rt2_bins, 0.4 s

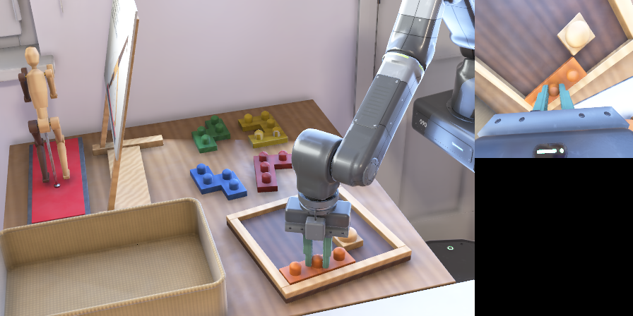R 639 253 42, -1 0 -100, -80 60 0, 21. Camera 1134 1130 863, -32 -80 -51, -92 39 -5

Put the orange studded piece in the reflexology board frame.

0 128 128 128 128 128 128 172
